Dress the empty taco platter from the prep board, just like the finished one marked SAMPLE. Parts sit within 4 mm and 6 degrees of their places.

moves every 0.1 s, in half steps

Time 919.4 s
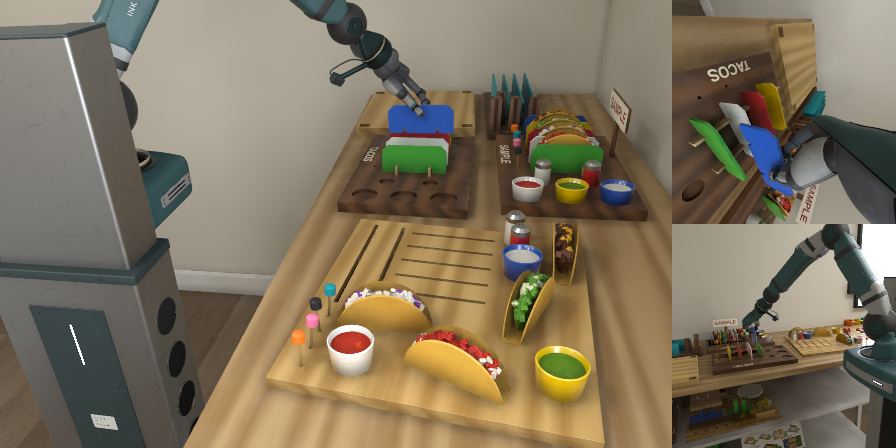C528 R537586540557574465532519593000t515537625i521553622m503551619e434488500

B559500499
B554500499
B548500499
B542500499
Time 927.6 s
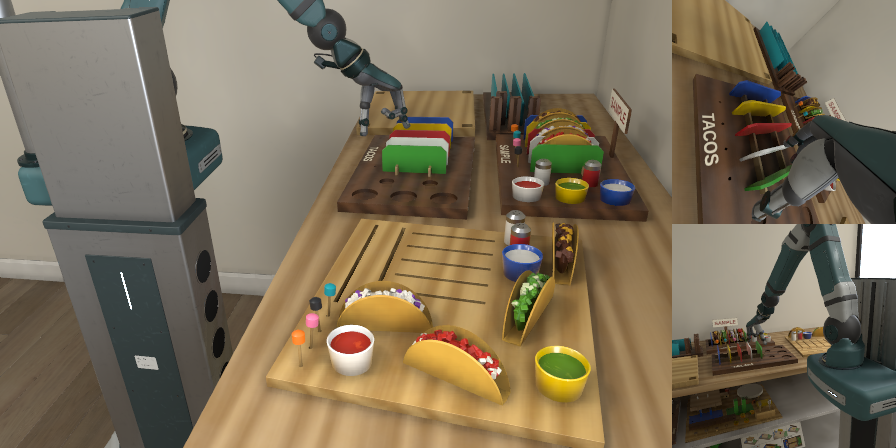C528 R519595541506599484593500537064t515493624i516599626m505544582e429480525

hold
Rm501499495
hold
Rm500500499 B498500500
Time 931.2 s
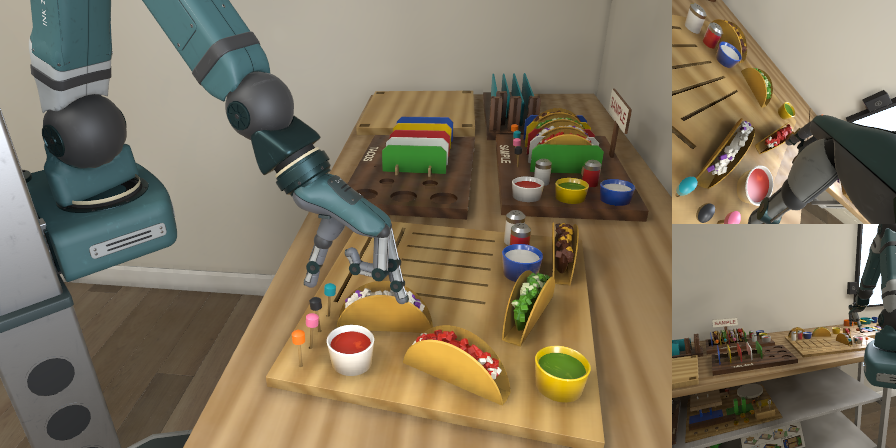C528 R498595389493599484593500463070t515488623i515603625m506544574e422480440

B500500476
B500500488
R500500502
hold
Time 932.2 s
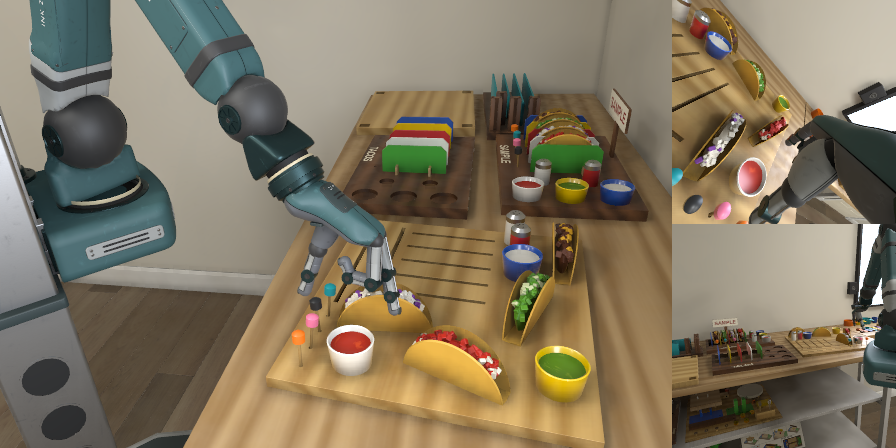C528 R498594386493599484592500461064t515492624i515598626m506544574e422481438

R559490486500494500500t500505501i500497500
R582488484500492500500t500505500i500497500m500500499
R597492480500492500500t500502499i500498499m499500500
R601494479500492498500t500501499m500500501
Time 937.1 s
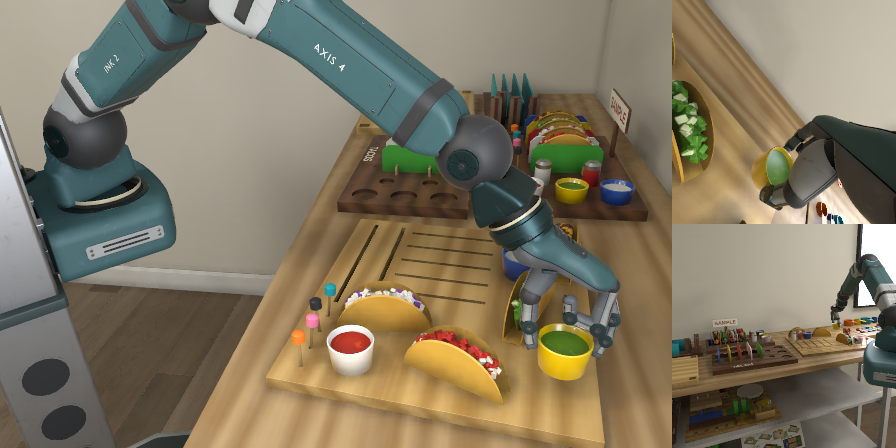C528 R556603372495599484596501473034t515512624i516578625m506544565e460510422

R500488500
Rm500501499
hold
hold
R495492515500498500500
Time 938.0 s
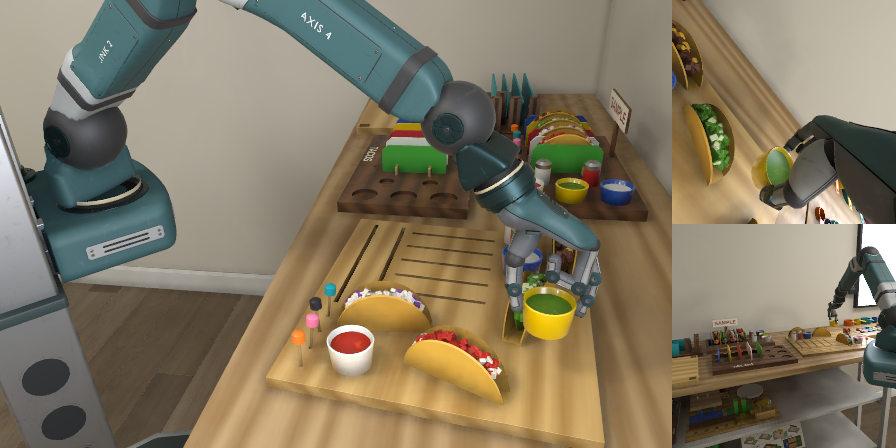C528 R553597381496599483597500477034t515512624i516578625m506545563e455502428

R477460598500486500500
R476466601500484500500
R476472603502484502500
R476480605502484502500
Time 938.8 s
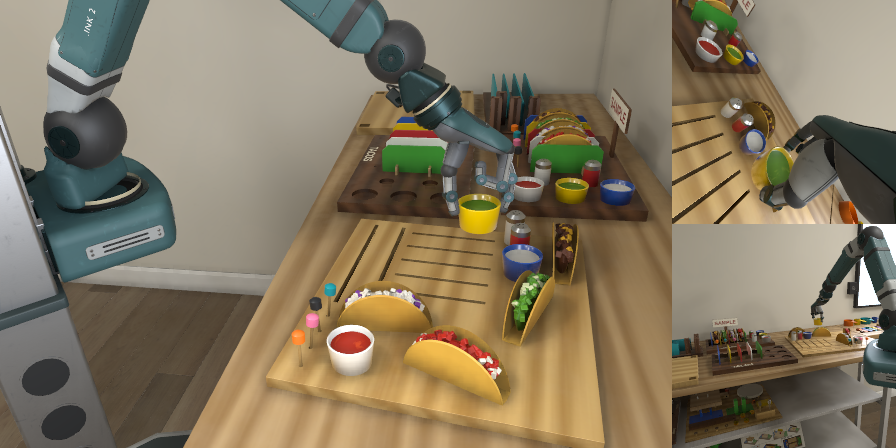C528 R542587427500598482600500504034t515512624i516578625m506545563e440487446

R477500610502480500500
R475498609502480500500
R475500609502480500500
R475504609500478500500
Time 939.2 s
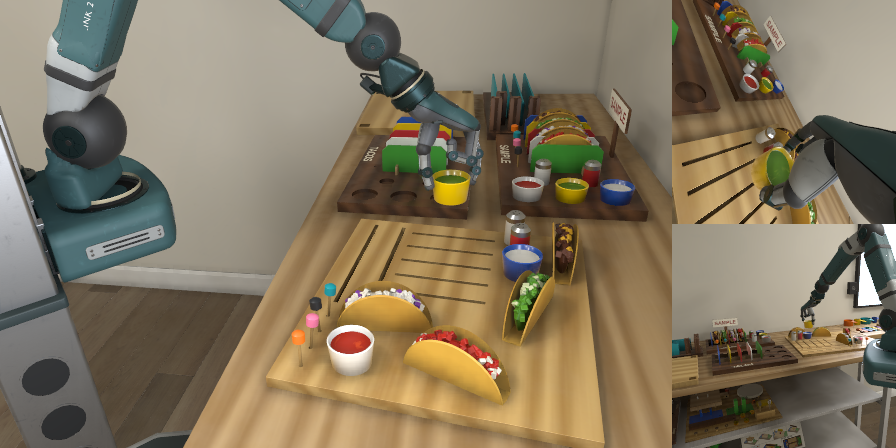C528 R537586448503599483599500517034t515512624i516578625m506545563e435484453

R477508610500478500500
R475516607502478502500
R476524605502478502500
R476532603500478500500
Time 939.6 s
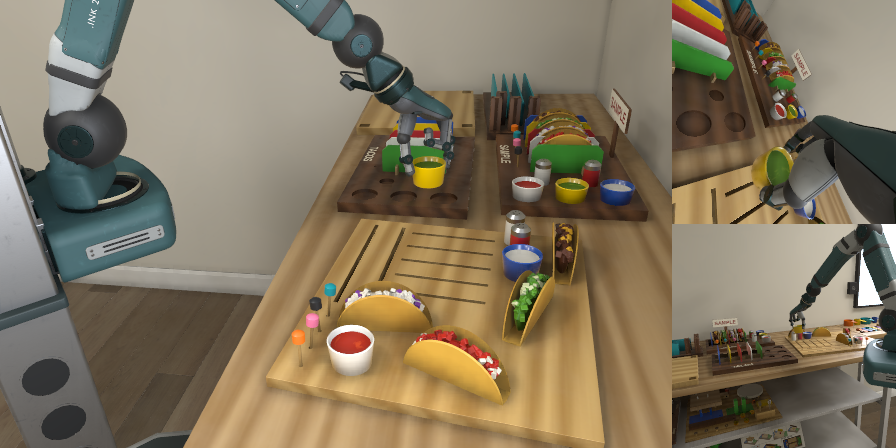C528 R532590473505599484594501535034t515512624i516578625m506545563e434483459

R476542603500478500500
R477548599502480500500
R478552594502482500500
R480548580502484500500
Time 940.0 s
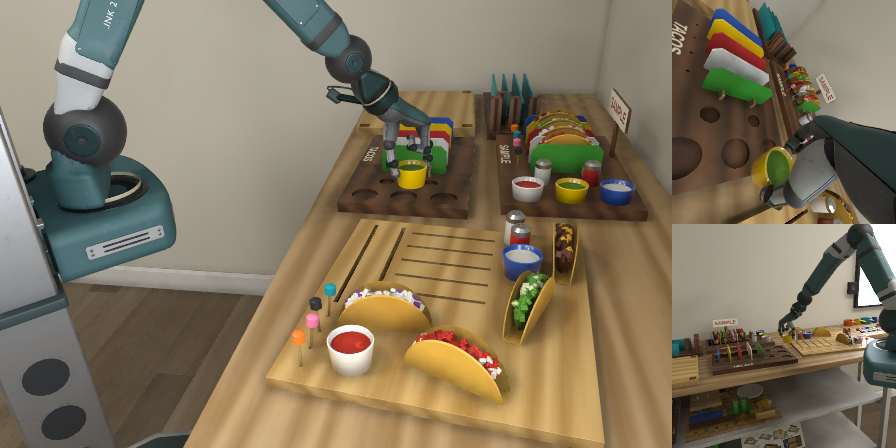C528 R527600494508599485587501550034t515512624i516578625m506545563e439486466

R485540564500486500500
R492532537
R496526513
R497514504
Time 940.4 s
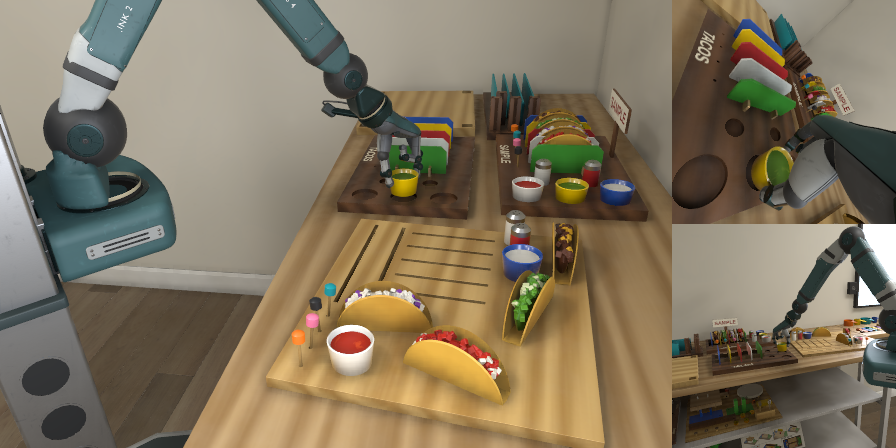C528 R525608502508599485584501555034t515512624i516578625m506545563e443490470

hold
hold
hold
R502502502500498500500
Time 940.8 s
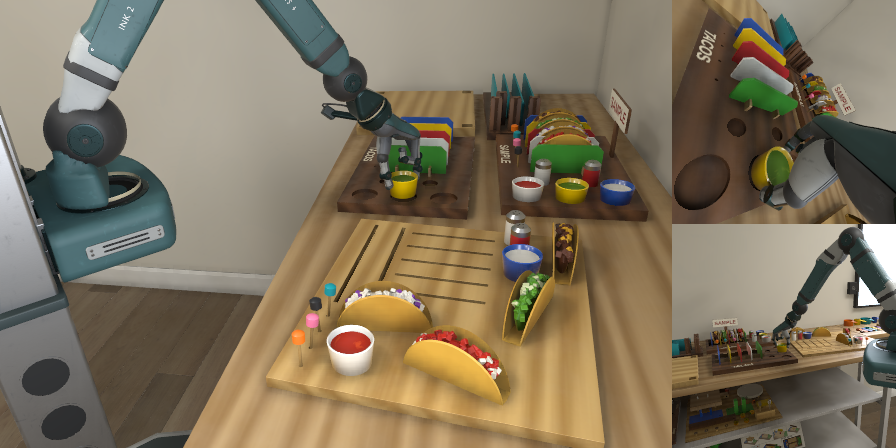C528 R525609502508599485583501555034t515512624i516578625m506545563e444490470

R502506502
R502508500
R500510500
R500510500
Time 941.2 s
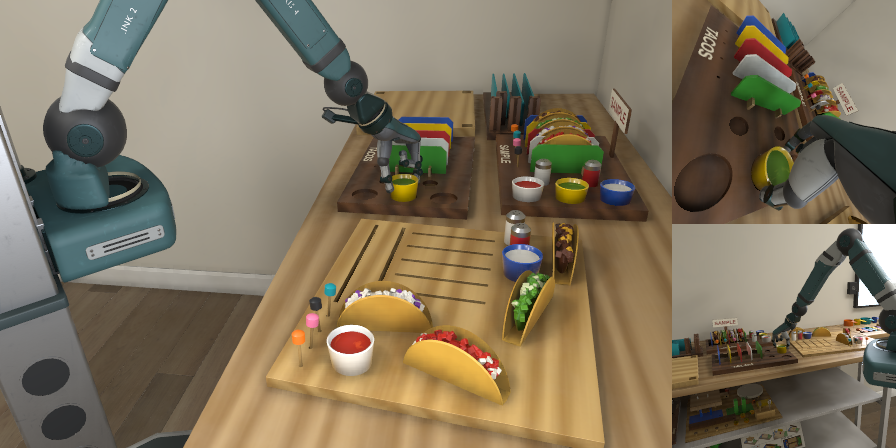C528 R525610503509599485583501555034t515512624i516578625m506545563e445491471

R500508500
R500504500
R500502500
hold
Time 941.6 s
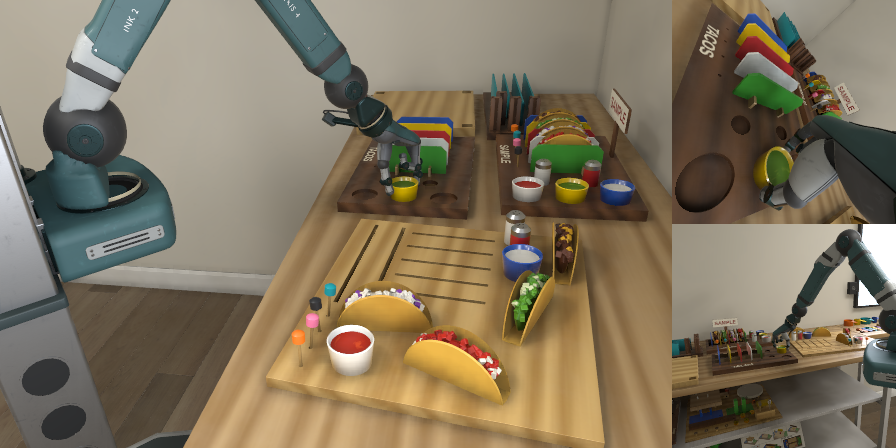C528 R525612503509599485583501555034t515512624i516578625m506545563e446491471

hold
hold
R500500500t500506500i500495500
Rt499500500i500499500
Rt500498500i500502500
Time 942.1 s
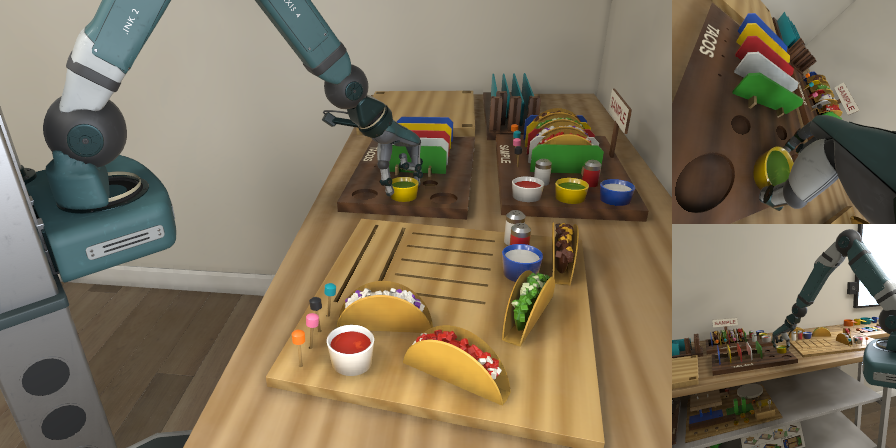C528 R525612503509599485583501556035t515512625i515578625m506545563e446491471

Rt500496500i500504500
Rt500494500i500508500m500499503
Rm500500506
Rt500499500i500504500m500500506
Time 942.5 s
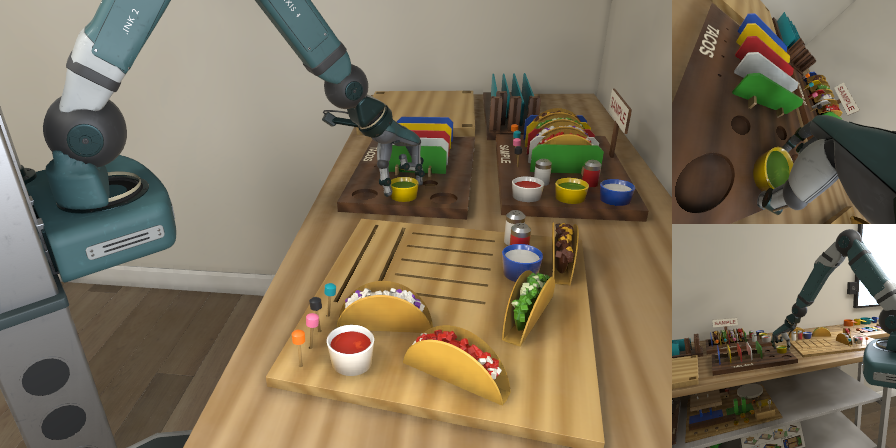C528 R525612503509599485583501556043t515507625i515584625m506544565e446491471

Rm500500506
R500498498m500499505
R500492500m500499504
R500484500
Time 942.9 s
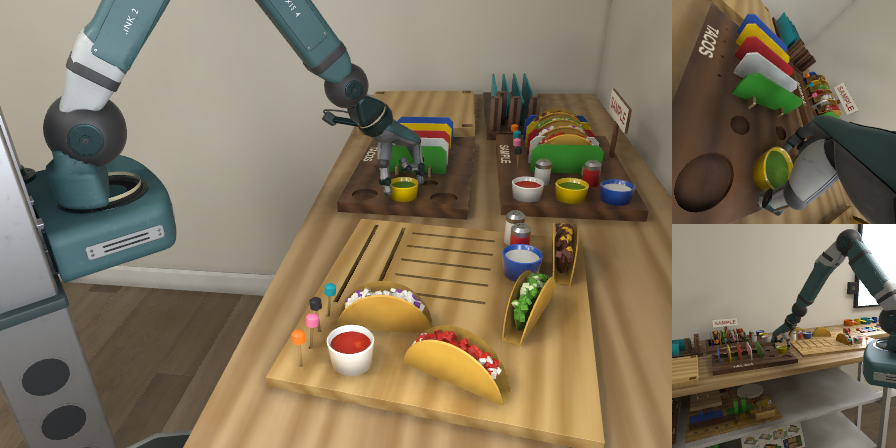C528 R525611503509599485583501555043t515507625i515586625m506543573e446491471

R500474500
R508470487500502498500
R522470465498504498500
R536474443497508495500
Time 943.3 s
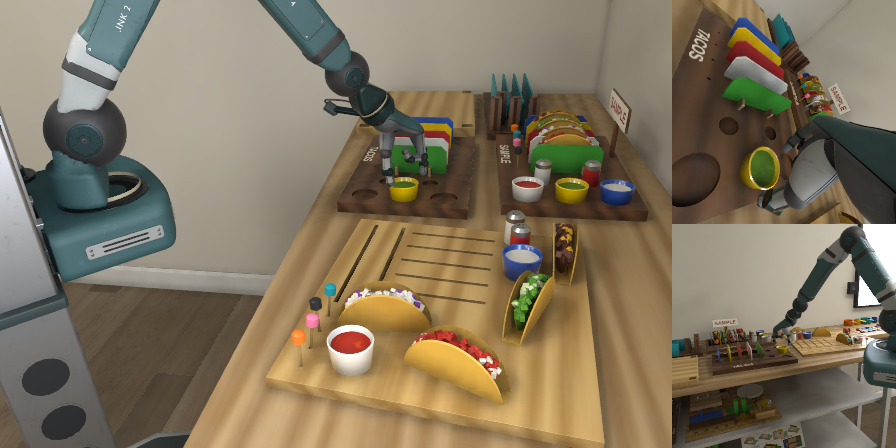C528 R526606501509598485584500555043t515507625i515586625m506543574e443489469

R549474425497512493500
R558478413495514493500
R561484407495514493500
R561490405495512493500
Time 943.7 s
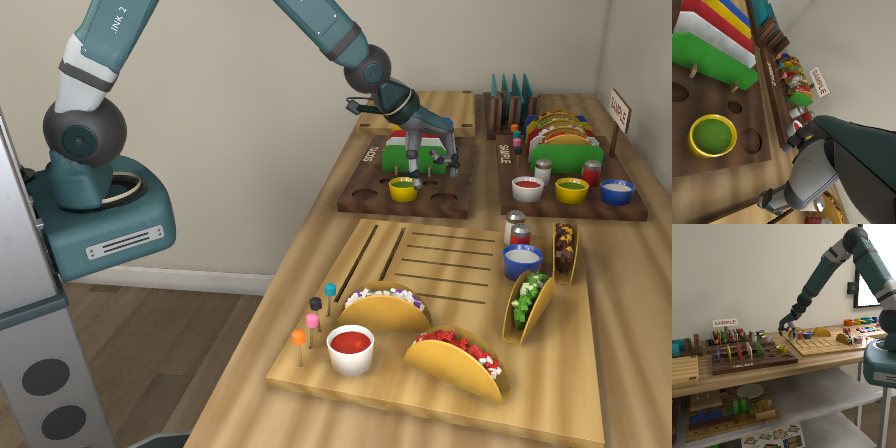C528 R537601484512598482588498547043t515507625i515586625m506543574e445489463

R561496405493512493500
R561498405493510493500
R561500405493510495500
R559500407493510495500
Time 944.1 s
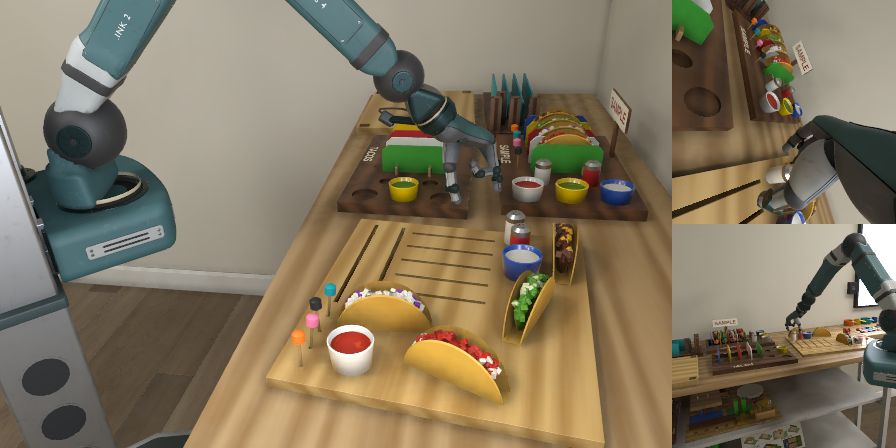C528 R553600461515596475592496538043t515507625i515586625m506543574e452493457

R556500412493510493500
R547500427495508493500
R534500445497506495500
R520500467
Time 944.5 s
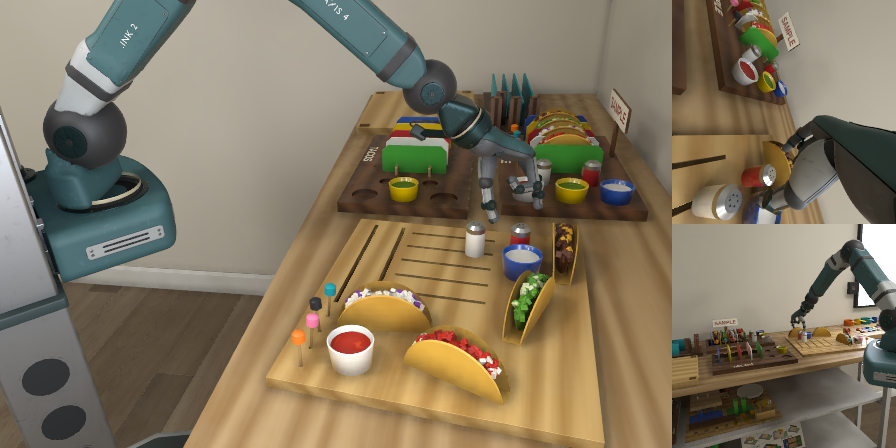C528 R563600446517594471594493533043t515507625i515586625m506543574e458498451

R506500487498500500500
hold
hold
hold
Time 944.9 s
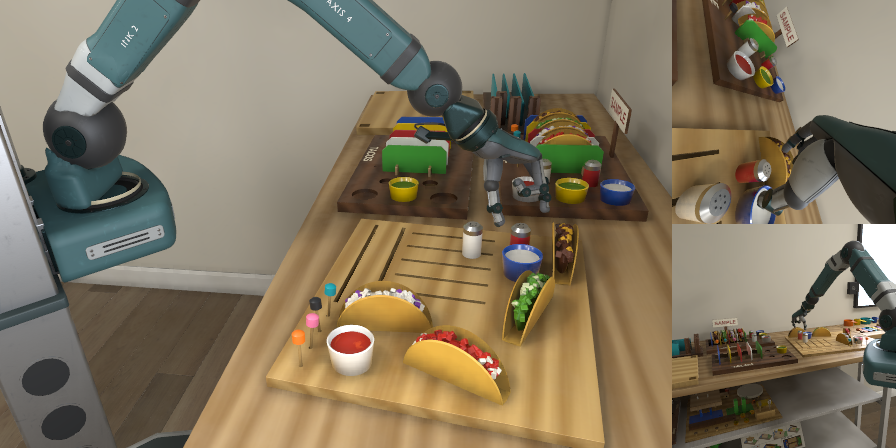C528 R564600444517594470594494533043t515507625i515586625m506543574e458499451

R500508500t500511500i500490500
R500514500t500503500i500496500
R500516500t500502500i500497500
R500518498t500502500i500496500
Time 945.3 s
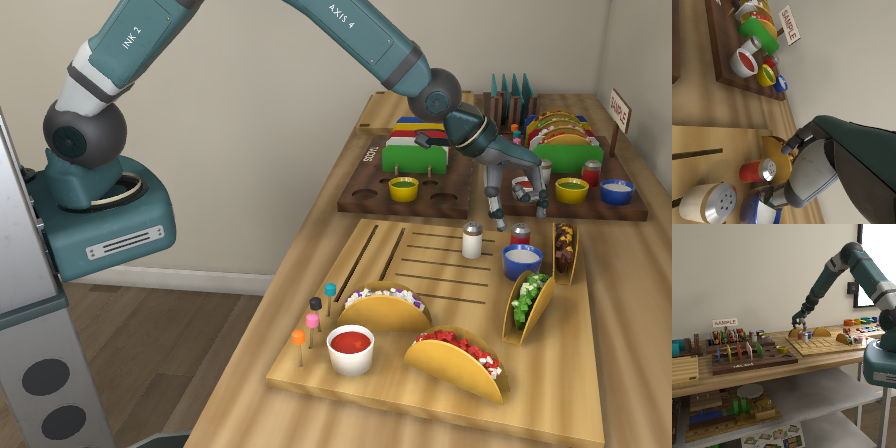C528 R564602444517594470594494533036t515511625i515581625m506543574e459500451

R500522500
R500524500
R500520500t501504500
R500514500t500502500i500497500
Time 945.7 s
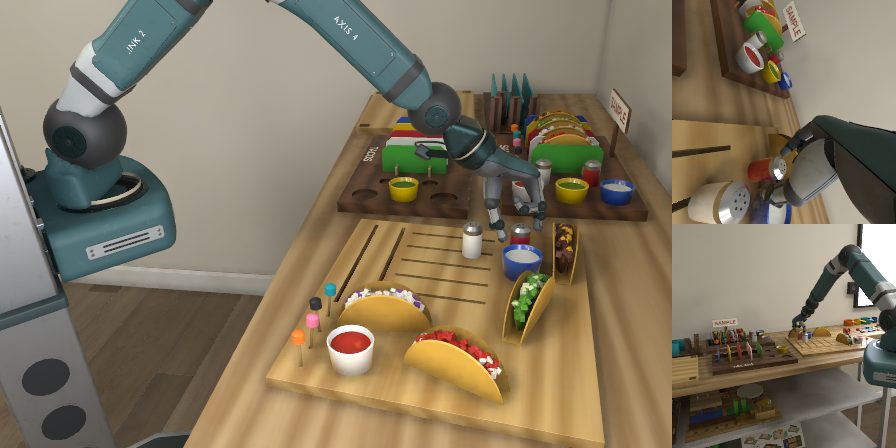C528 R564607444517594470594494533029t515515625i515577625m506543574e461502450

R500508500t500506499i500492499m500500497
R500502500t500502500i500498500m500500501
Ri500502500
Rt500499500
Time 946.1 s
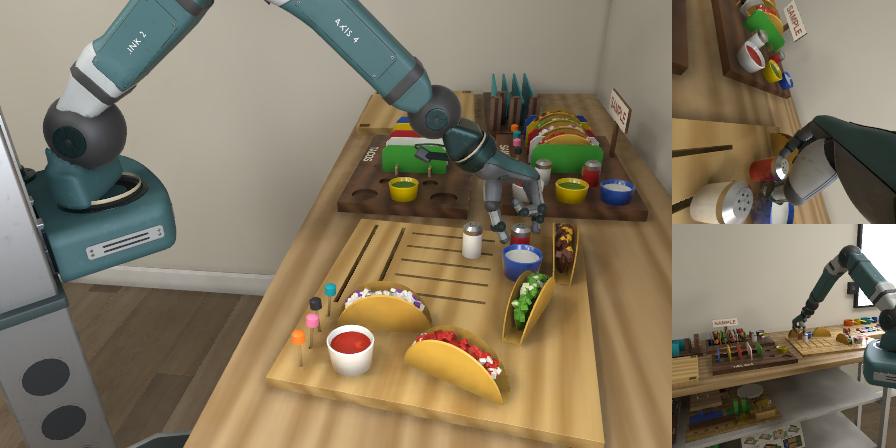C528 R564608444517594470594494533025t515518624i515574625m506543574e462502450

Rt500505500i500496500
Ri500495500
Rt500505500
Rt500505500i500495500
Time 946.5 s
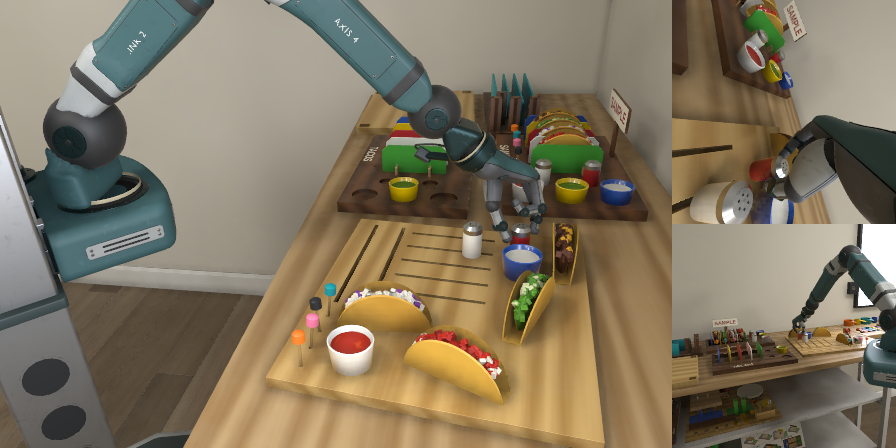C528 R564608444517594470594494533019t515523624i516570625m506543575e462502450

Rt500504500
Rt500504500i500495500
Rt500501500i500499500
Rt500504499i500496499m500500499
Rt500506498i500493498m500500497
R500496500
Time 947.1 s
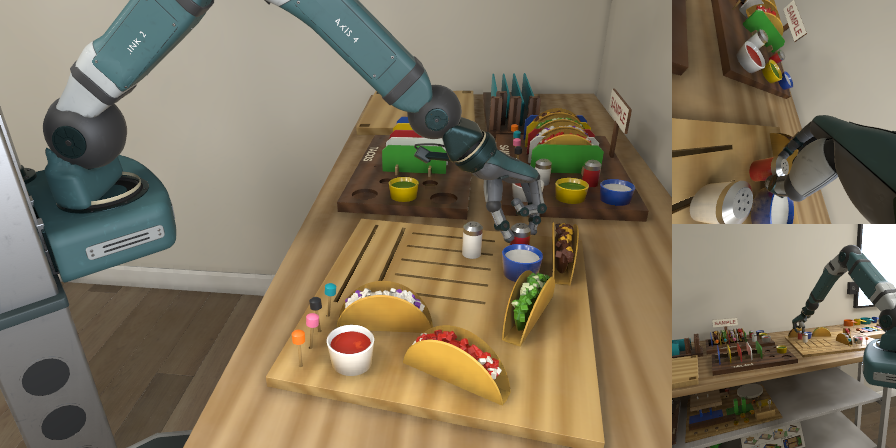C528 R564608444517594470594494533014t515526624i515567625m506543573e462502450

R500488500t501507499i501493499m500500497
R500480500m500500497
R500476500t500507499m500500497
R500470500m500500497
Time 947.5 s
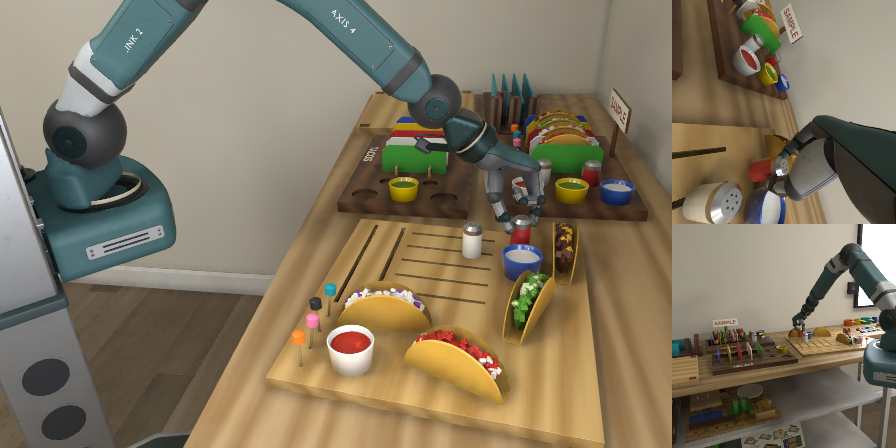C528 R564603444517594470594494533014t515526624i516567626m506543569e460501450

R500466500
R500472500m500500497
R500480500
hold
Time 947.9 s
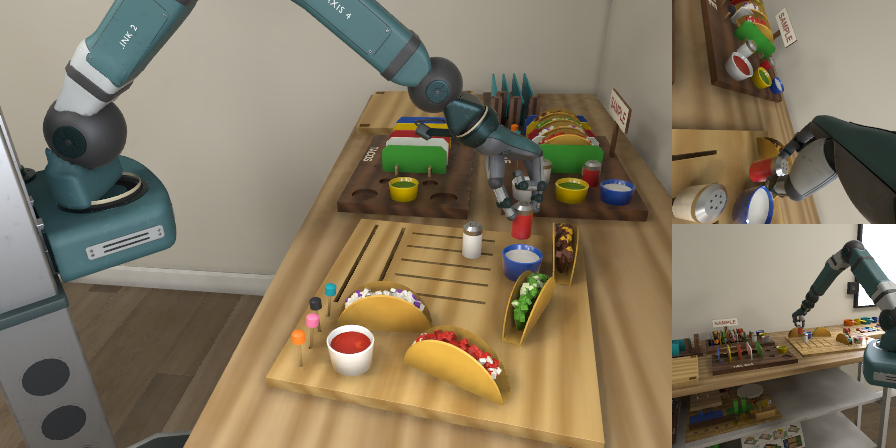C528 R564598444517594470594494533014t515526624i516567626m506543566e458498451

R500496500m500501498
hold
hold
R498484500
R498466500
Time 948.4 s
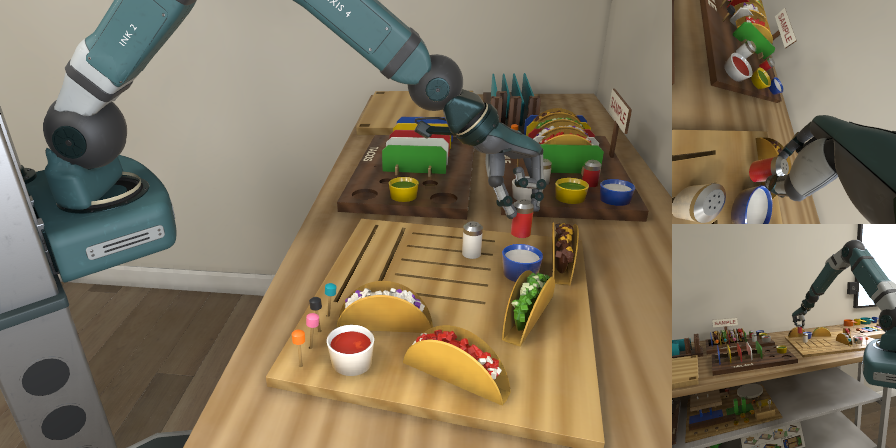C528 R564598444517594470594494533014t515526624i516567626m506544564e457498451

R497444504
R496424510500498500500
R491416527500496500500
R484418546500492500500
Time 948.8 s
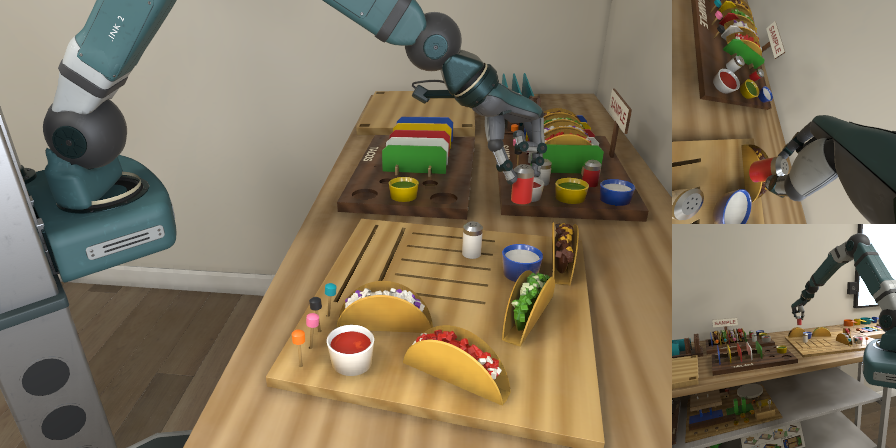C528 R563584445517594470594493534014t515526624i516567626m506544564e450492452

R479436565500488500500
R472456580500486500500
R468478590502484500500
R467492596502484500500
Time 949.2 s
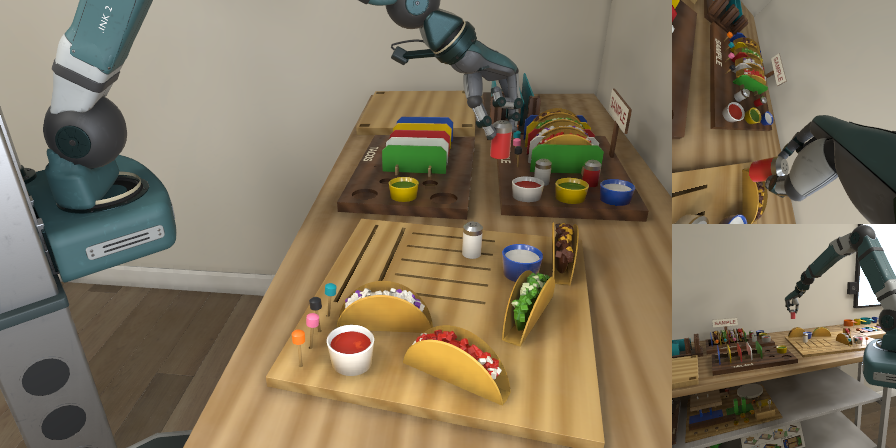C528 R558571461520594472590493543014t515526624i516567626m506544564e441487457

R467498598500482502500
R469500598500482502500
R467508598502482500500
R467516596502482500500
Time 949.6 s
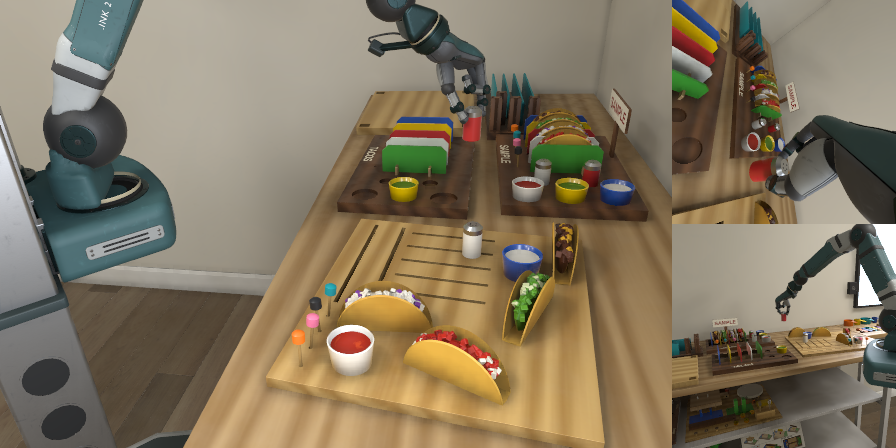C528 R550572484524594476583493556014t515526624i516567626m506544564e438485462

R468530592502482500500
R471544586502484500500
R472560578502486500500
R476570571500486500500
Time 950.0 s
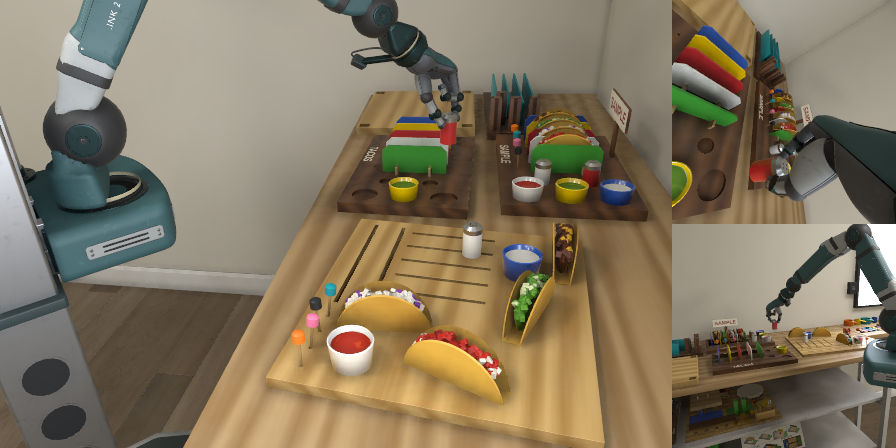C528 R544581502527594479575493565014t515526624i516567626m506544564e439487467

R479578561500488500500
R483580552502490500500
R485572542502492500500
R486558532500494500500t501507498
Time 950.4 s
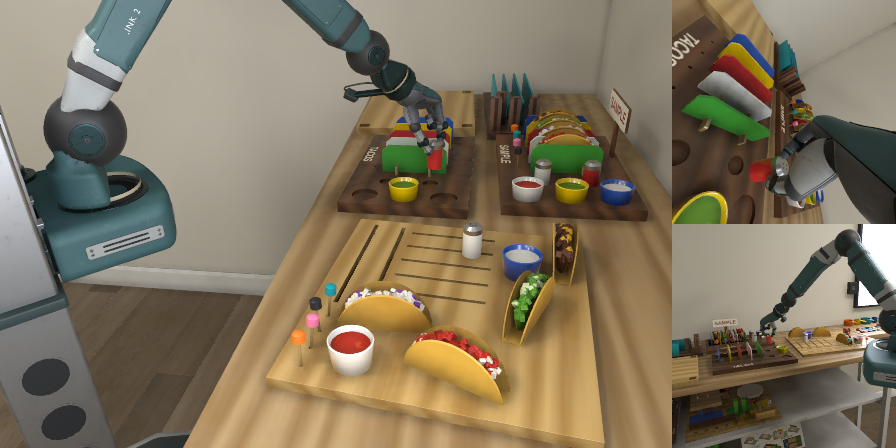C528 R541598514528594481570493571014t515526624i516567626m506544564e446492474

R493542519
R497530508
R500516502
hold
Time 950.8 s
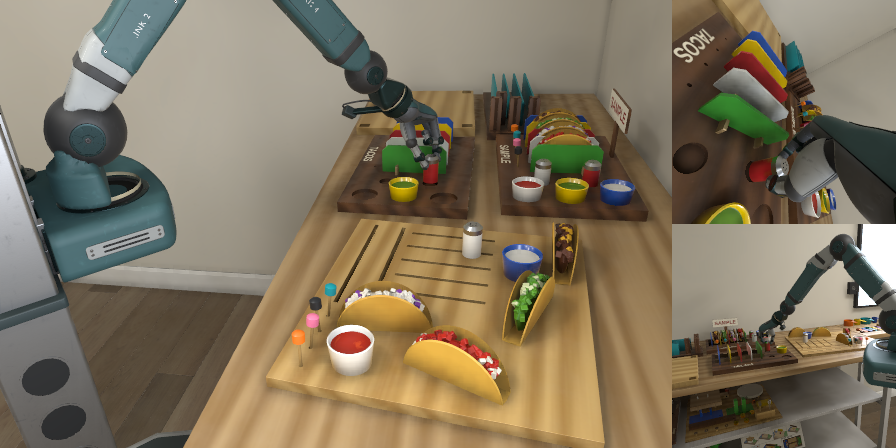C528 R540605516528594482569493572014t515526624i516567626m506544564e450495476

hold
R498502500500500498500
R498506502
R500508502
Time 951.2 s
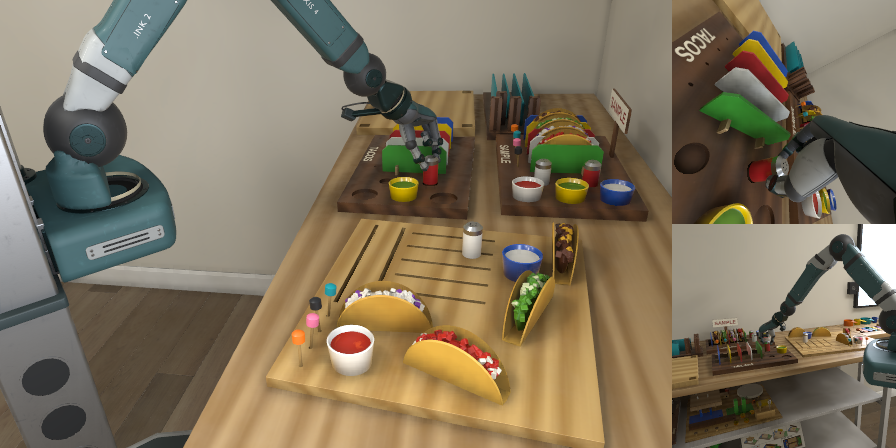C528 R539606516529594482569492572014t515526624i516567626m506544564e450496476

R500510500
R500510500
R500508500
R500506500
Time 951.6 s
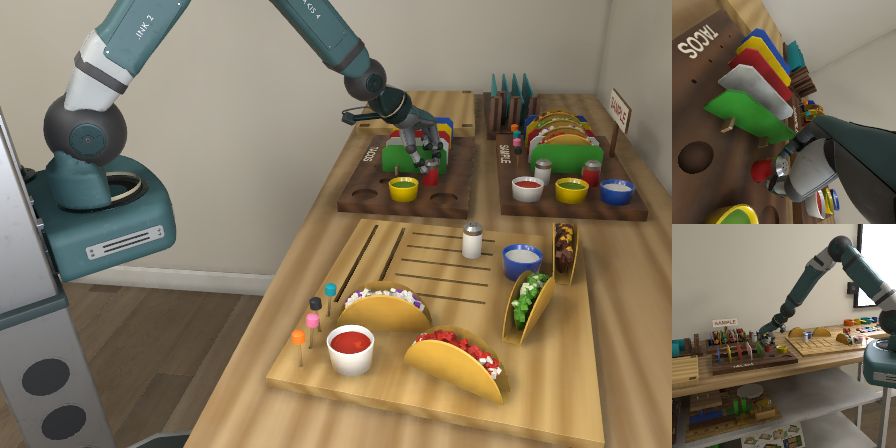C528 R540608516529594482569492572014t515526624i516567626m506544564e451497477

hold
hold
hold
Rt501503500i500496499
Rt500501500i500499500
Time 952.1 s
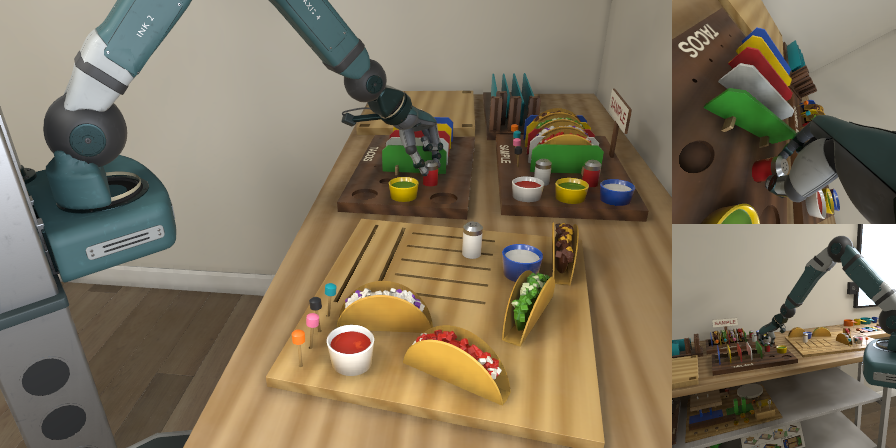C528 R540608516529594482569492572015t515526624i516567626m506544564e451497477

Rt500498500i500502500
Rt500496500i500505500
Rt500494500i500507500m500499502
Rt500496500m500499506
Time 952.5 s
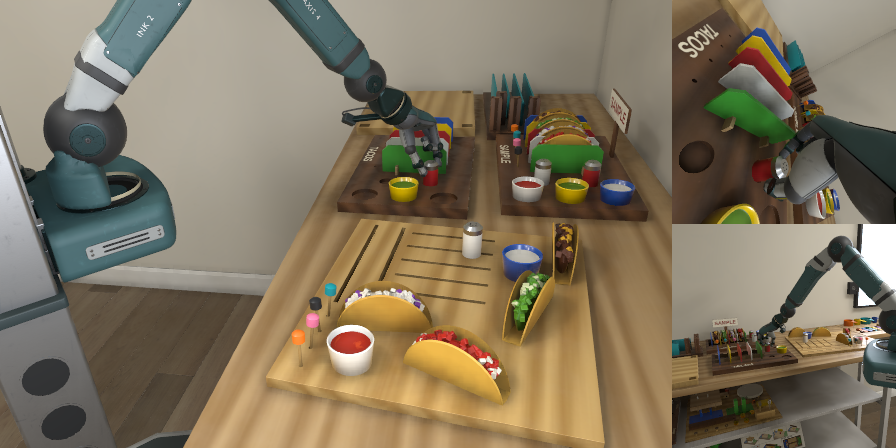C528 R540608516529594482569492572021t515522624i515572626m506544565e451497477

Ri500502500m500500506
Rm500500506
Rm500500504
Rm500500503
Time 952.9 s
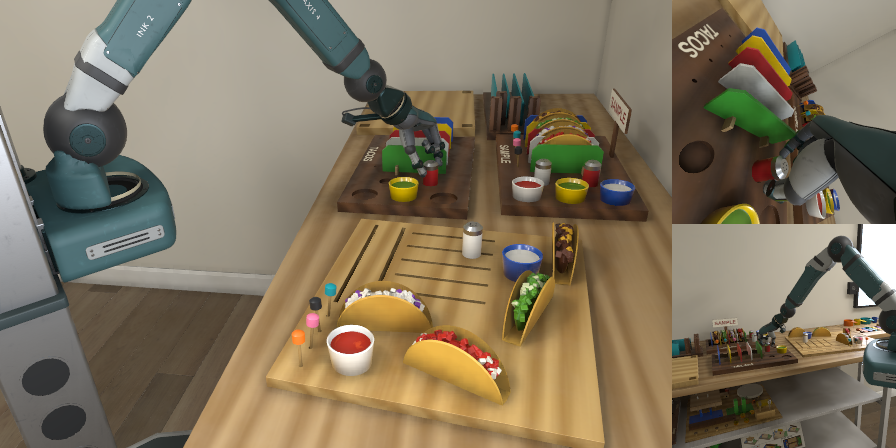C528 R540608516529594482569492572024t515520624i515574626m506543573e451497477

R500496500m500500502
R500490500
R500480500
R500470500
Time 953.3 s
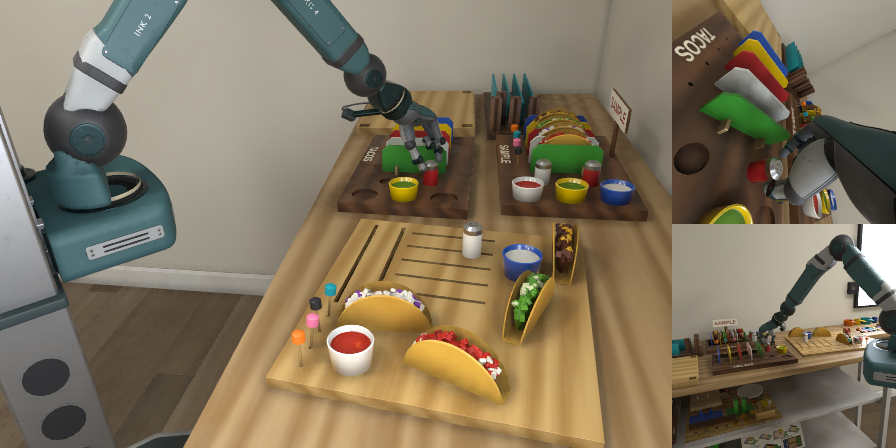C528 R540605516529594482569492572024t515520624i515574626m506543574e450496476

R504472487500504500500
R516484464502510502500
R527494438503516505500
R537498417503522507500
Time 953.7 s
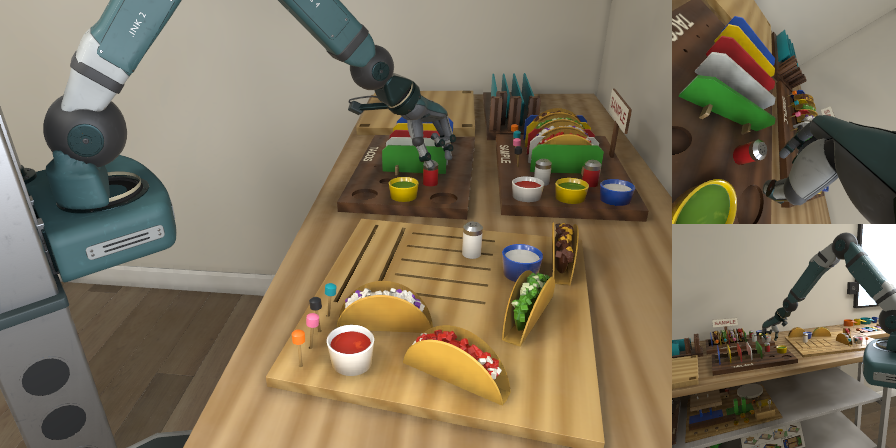C528 R543602509526595481574493567024t515520624i515574626m506543574e449494473

R543496406503526507500
R543496402505526509500
R543496402505526507500
R542496400505526507500
